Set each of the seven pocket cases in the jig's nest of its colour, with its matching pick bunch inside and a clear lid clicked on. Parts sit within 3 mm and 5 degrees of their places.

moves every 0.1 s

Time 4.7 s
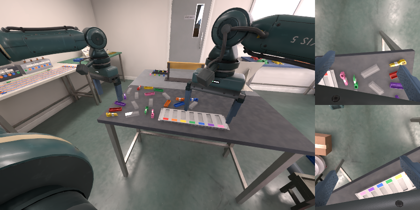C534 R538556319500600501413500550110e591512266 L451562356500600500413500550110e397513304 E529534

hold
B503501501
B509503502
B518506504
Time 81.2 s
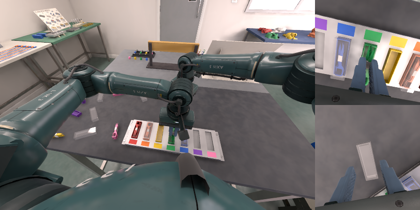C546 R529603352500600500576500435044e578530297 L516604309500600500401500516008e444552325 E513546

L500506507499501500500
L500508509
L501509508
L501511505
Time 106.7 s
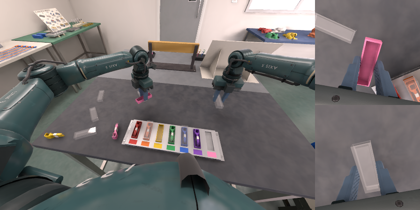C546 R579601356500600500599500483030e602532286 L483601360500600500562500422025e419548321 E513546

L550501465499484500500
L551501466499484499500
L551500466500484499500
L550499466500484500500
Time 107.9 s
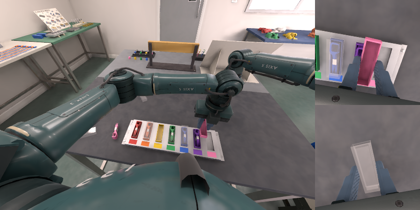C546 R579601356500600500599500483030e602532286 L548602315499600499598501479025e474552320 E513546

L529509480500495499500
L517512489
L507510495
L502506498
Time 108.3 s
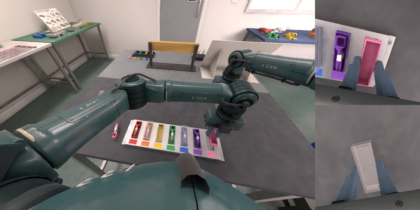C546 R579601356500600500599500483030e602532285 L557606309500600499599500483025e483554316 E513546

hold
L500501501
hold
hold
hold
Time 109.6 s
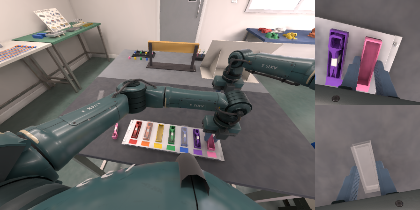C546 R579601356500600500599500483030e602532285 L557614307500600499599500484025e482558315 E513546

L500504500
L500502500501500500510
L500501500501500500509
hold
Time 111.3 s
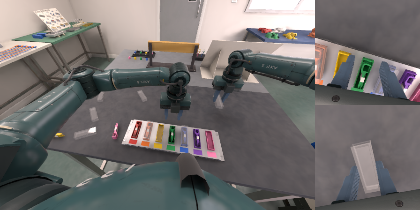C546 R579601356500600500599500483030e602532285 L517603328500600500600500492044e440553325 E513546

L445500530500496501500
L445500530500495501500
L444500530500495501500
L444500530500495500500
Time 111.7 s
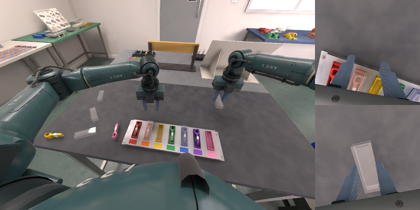C546 R579601356500600500599500483030e602532285 L490603343500600500600500500044e419552320 E513546

L444500529500496500500
L444500529500496501500
L445500530500495501500
L445500530500495500500
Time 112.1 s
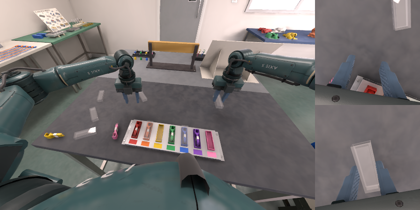C546 R579601356500600500599500483030e602532285 L466603356500600500600500506044e405550314 E513546

L444500530500495500500
L444500530500495501500
L444500529500496501500
L444500529501496501500
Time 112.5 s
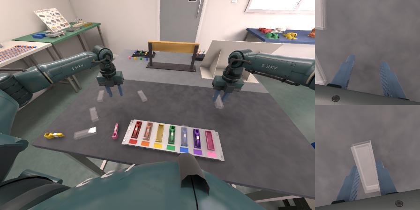C546 R579601356500600500599500483030e602532285 L445603367500600499599500513044e398549309 E513546

L445500529501496501500
L447501528501497500500
L453503526500498500500
L466508519
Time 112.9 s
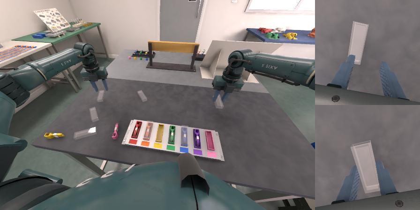C546 R579601356500600500599500483030e602532285 L421603379500600499598500518044e398548309 E513546

L480510512501499501500
L492507506
L498503502
hold
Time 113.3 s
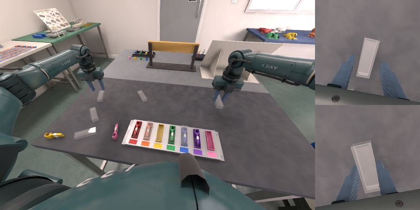C546 R579601356500600500599500483030e602532285 L413606384500600500598500519044e400549310 E513546

hold
L501506497500500500496
L502513495
L502518495
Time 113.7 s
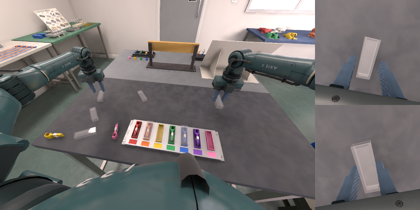C546 R579601356500600500599500483030e602532286 L414608383500600500598500519040e399550310 E513546

L502520496
L501517497
L501511499499500500481
L501505500
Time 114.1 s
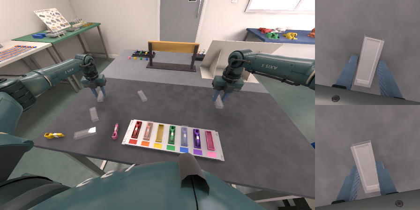C546 R579601356500600500599500483030e602532286 L414616382500600499598501519031e400553309 E513546

L500501500500500500500
hold
L500500500
L500492500
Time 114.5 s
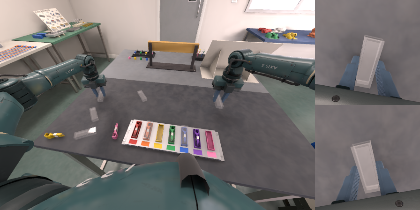C546 R579601356500600500599500483030e602532285 L414616381500600499598501519030e400553309 E513546

L501482499
L508471495
L519467489500501500500
L532474480500502500500e490489493
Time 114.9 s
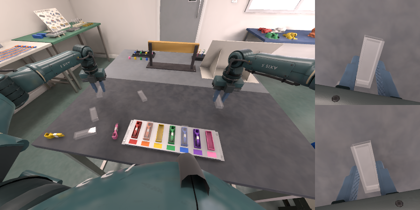C546 R579601356500600500599500483030e602532285 L420604378499600500598501518030e397549308 E513546

L543486472499503500500e492492494
L548494469499504500500e497498498
L551499469499505499500
L551501468499506499500
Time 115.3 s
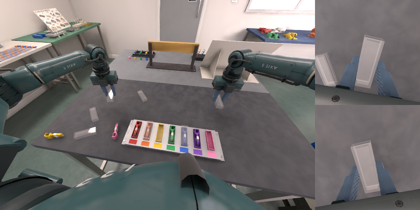C546 R579601356500600500599500483030e602532285 L441601365499600499599501511030e395547306 E513546

L551501468500506499500
L551500468500506499500
L550500468499506499500
L550501468499506500500
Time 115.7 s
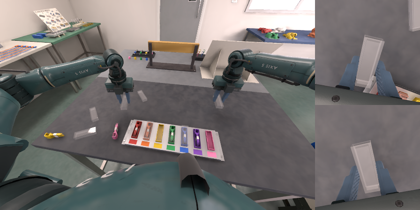C546 R579601356500600500599500483030e602532286 L462601351499600499600501502030e399549310 E513546

L550501468500506500500
L550500468500506500500
L550500468499506499500e530502517
L550500468499506499500
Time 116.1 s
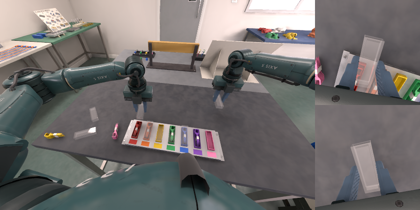C546 R579601356500600500599500483030e602532286 L481602339499600499600501494030e411551317 E513546

L550500469500505500500
L550501469500505500500
L549501469500505500500
L545501470500505499500
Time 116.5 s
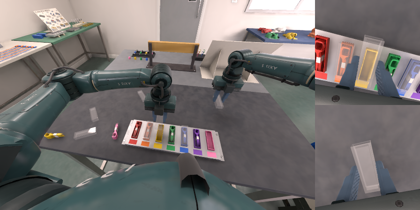C546 R579601356500600500599500483030e602532286 L505602323499600500599501486030e429553323 E513546

L541502474500503499500
L530505481
L519508488500501500500
L508507494
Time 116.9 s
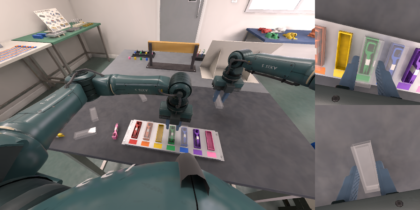C546 R579601356500600500599500483030e602532286 L517604316499600500599501483030e443556324 E513546

L502505498
L500503500
hold
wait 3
L500501499
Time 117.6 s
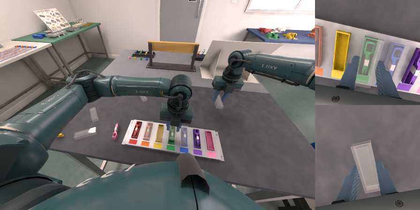C546 R579601356500600500599500483030e602532286 L517605316499600500599501483030e443556324 E513546

L499503497
L499504496499500499500
L499505496
L500508498500499500500
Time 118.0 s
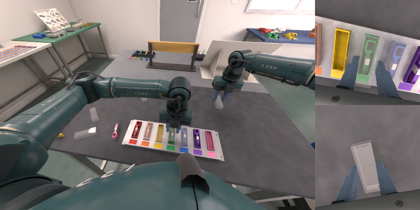C546 R579601356500600500599500483030e602532286 L517607315500600499599500483030e443558324 E513546

L500510499
L500510500
L500509500
L500508500
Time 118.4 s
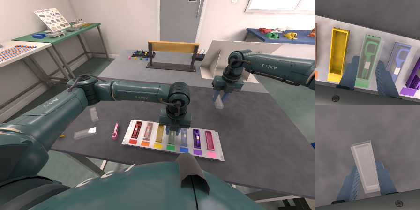C546 R579601356500600500599500483030e602532285 L517611314500600499599500484030e443560324 E513546

L500508500
L500509500
L500511500
hold
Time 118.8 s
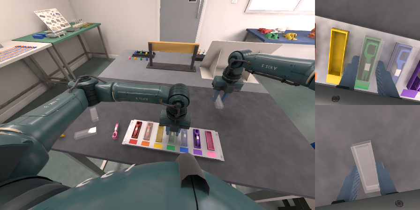C546 R579601356500600500599500483030e602532286 L517612315500600500599500484030e443560324 E513546

L500509500
L500505500
L500501500500500500510
L500500500500500500508
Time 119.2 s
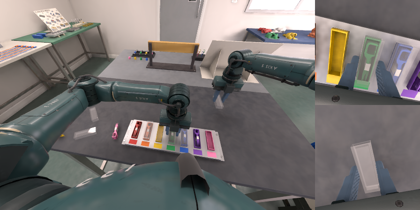C546 R579601356500600500599500483030e602532285 L517612314499600499599501484036e443560323 E513546

hold
hold
L500498500
L500490500
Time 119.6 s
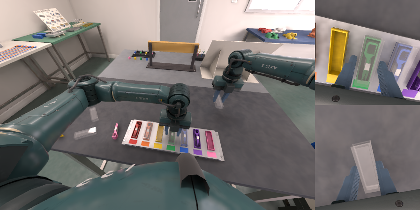C546 R579601356500600500599500483030e602532285 L517611314499600499599501484038e443560323 E513546

L497482502500500499506
L482480506500499500500
L464482511500497500500
L451489516499494500500
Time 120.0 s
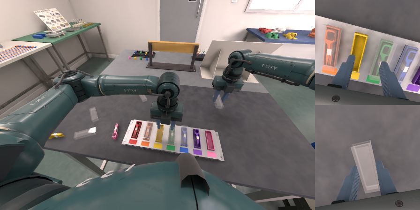C546 R579601356500600500599500483030e602532285 L506603318500600500599500487044e435556324 E513546

L444496519499491500500
L442500519500489500500
L441500519500487501500
L441500519500486501500
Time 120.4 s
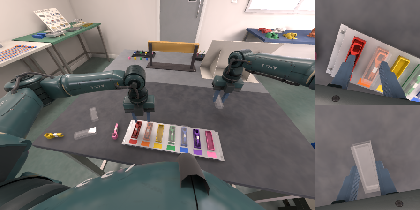C546 R579601356500600500599500483030e602532286 L481603326500600499600500505044e410554316 E513546

L441500519500487500500e453490470
L441501519500487500500e457488468
L441500519500486501500
L442500520500487501500
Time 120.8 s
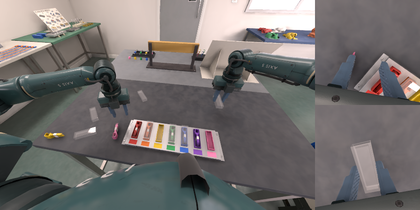C546 R579601356500600500599500483030e602532285 L455603334500600499597500525044e391549302 E513546

L442501519500487501500
L441501519500487500500
L441500519500487500500
L444502518500489501500
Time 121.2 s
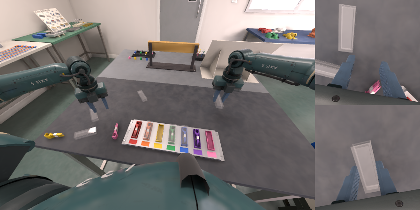C546 R579601356500600500599500483030e602532286 L430603343500600499590500543044e380546289 E513546

L451505516500491501500
L464508512500495501500
L478510507500498500500
L490508503
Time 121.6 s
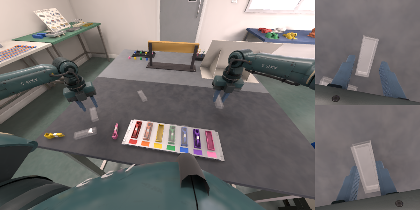C546 R579601356500600500599500483030e602532285 L417606347500600499587500549044e377545284 E513546

hold
hold
hold
hold
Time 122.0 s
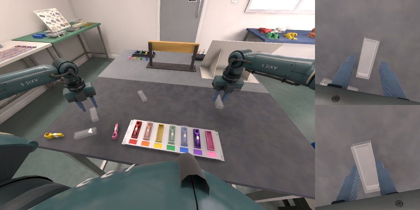C546 R579601356500600500599500483030e602532285 L416607347500600499587500549044e377545284 E513546

L502505498500499501497
L504512495
L504517495
L502519496501500500500
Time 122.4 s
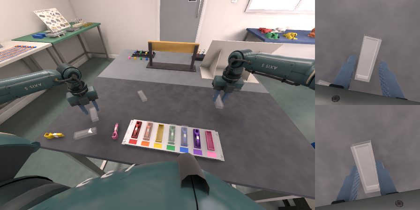C546 R579601356500600500599500483030e602532286 L417612346499600499587501550041e377546284 E513546

L501516498
L500511499500500500480
hold
hold
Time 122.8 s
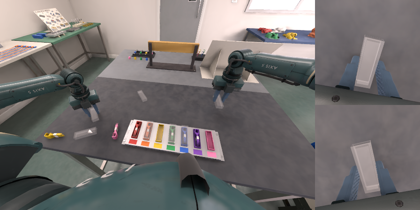C546 R579601356500600500599500483030e602532286 L417616345499600499587501550030e378547284 E513546

hold
L500499500
L500491500
L502480499
L512470495500503500500
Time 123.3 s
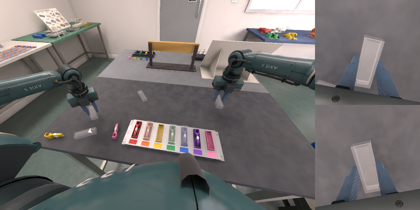C546 R579601356500600500599500483030e602532285 L418610345499600500587501550030e377546284 E513546

L526466491500507500500
L542476485500512500500e506498512
L554488481500518500500e511500520
L558496479499521500500
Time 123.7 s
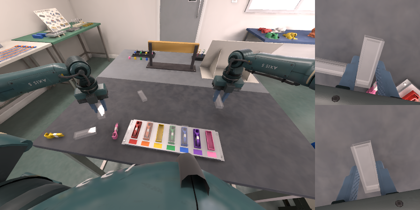C546 R579601356500600500599500483030e602532286 L437601338499600500596501530030e380545288 E513546

L559499478499521500500
L559500478499521499500
L559501479500521499500
L556502480500520500500
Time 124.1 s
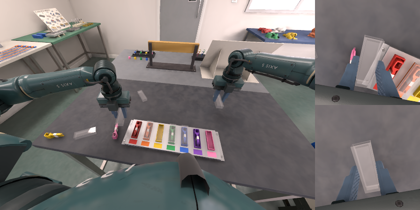C546 R579601356500600500599500483030e602532286 L463601328499600500600501498030e391549302 E513546

L550503481500517500500
L537505486500511499500
L524508491499506499500
L511508496
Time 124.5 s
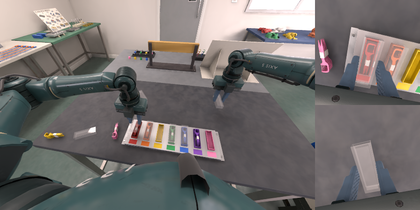C546 R579601356500600500599500483030e602532285 L477604323499600499599501483030e403553312 E513546

L503506499
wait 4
L500500500
hold
hold
L500502498
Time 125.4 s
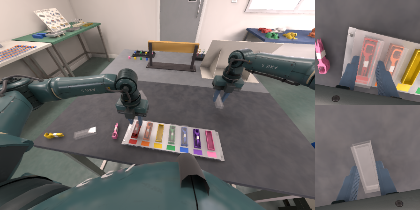C546 R579601356500600500599500483030e602532285 L477605323499600499599501484030e404554312 E513546

L499503496501500500500
L498504495
L499506495
L499509497
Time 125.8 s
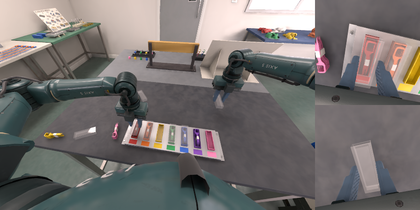C546 R579601356500600500599500483030e602532286 L477607321499600500599501484030e403555311 E513546

L500510499e499501499
L500510500e498501499
L500508500e499502499
L500508500e499503499
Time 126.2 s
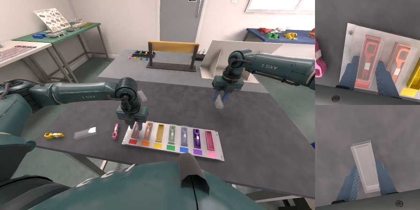C546 R579601356500600500599500483030e602532285 L477611321499600500599501484030e403556311 E513546

L500508500
L500509500
L500511500
hold
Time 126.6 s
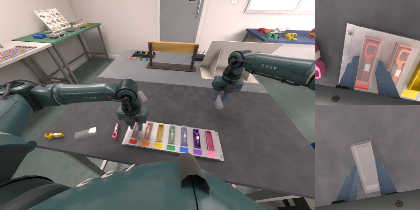C546 R579601356500600500599500483030e602532286 L477612321499600500599501484030e403556311 E513546

L500509500
L500505500
L500502500500500499510
L500501500500500499508
hold
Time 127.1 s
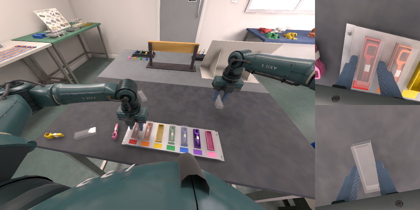C546 R579601356500600500599500483030e602532285 L477612321500600500599500484038e403556311 E513546

hold
L500498500
L500490500
L497482500500499500506
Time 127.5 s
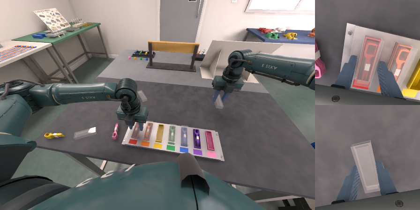C546 R579601356500600500599500483030e602532285 L477611321500600500599500484038e403556311 E513546

L481479498500496500500
L463481497500490500500
L449489496499480500500
L442496496499471500500
